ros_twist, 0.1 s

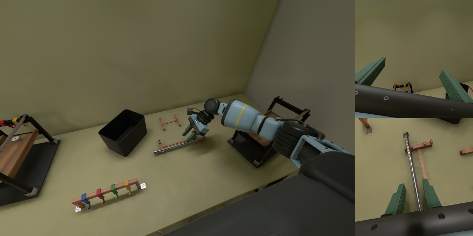R 562 -223 71, 1 61 -79, 100 -1 0, 34. L 405 402 618, 99 -12 -7, -14 -92 -37, 110. Base. Head -20 44. Camera 159 -28 638, 68 -25 -70, -34 -94 0

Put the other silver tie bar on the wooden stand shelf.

right_twist: {linear: {x: -0.004, y: 0.047, z: -0.085}, angular: {x: 0.05, y: -0.01, z: 0.00}}
right_gripper: {position: 0.034}
left_twist: {linear: {x: 0.000, y: 0.000, z: 0.000}, angular: {x: 0.00, y: 0.00, z: 0.00}}
left_gripper: {position: 0.110}
cmd_vel: {linear: {x: 0.000, y: 0.000}, angular: {z: 0.00}}
head: {pan: 0.00, tilt: 0.00}
